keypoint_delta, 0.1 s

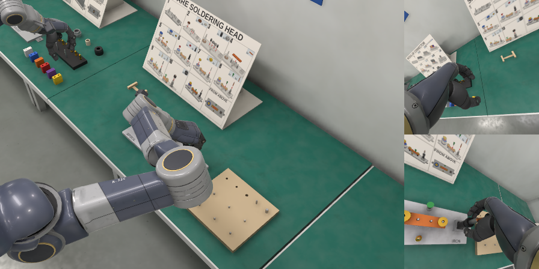R -52 1000 840, 0 100 -1, 93 0 38, 32, tips 15 24 125, 24 70 125, 7 70 125, -10 40 66, -21 39 60. L -443 904 1166, 0 100 -1, -53 -1 -85, 48, tips 15 -15 124, 24 -78 125, 6 -78 125, -10 -40 66, -21 -39 60. Base. Camera 1097, 0 74 67, 100 0 0

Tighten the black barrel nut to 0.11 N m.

R500499499509501482492501524t500500500i500500500m500500500r500500500l500500500 L500500500497500496502500503t500500500i500500500m499500500r500500500l500500500 B500500500
